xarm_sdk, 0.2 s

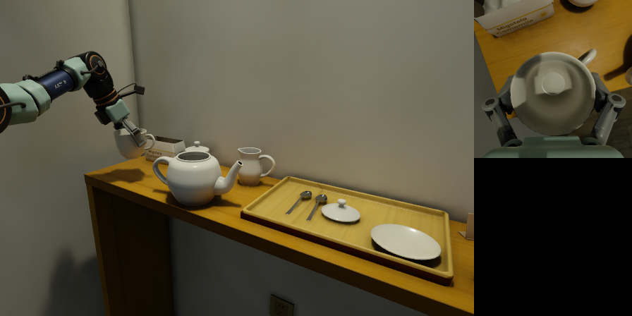R 640 166 1007, 44 -11 -89, -24 -97 0, 89. Base. Camera 86 -548 1234, 80 51 -31, 54 -84 2
arm.set_servo_cartesian([640.4, 165.8, 1007.2, -179.9, -27.2, -14.0])
arm.set_gripper_position(785)
base.move(0.0, 0.0, 0.0)

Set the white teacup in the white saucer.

arm.set_servo_cartesian([637.4, 135.8, 1049.2, -179.9, -27.2, -16.0])
arm.set_gripper_position(699)
